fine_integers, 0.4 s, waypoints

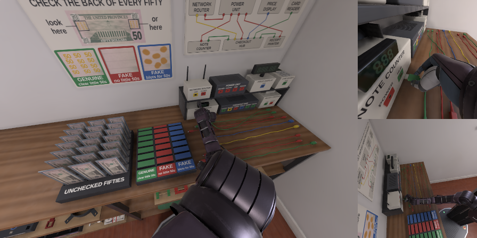R 310 -667 42, 42 -41 -81, -72 -70 -2, 4, tips 10 26 104, 13 49 105, 6 38 53, -9 36 47, -19 35 43. Base. Head -52 45. Camera 100 -68 623, 44 -56 -71, -79 -61 0
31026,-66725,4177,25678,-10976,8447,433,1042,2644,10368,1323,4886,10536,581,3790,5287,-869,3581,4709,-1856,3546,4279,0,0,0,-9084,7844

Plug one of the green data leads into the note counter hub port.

31405,-66912,4497,25681,-10974,8446,0,1502,4682,9569,1735,2797,9560,579,3793,5280,-879,3602,4708,-1824,3552,4276,-3,3,-2,-9062,7845
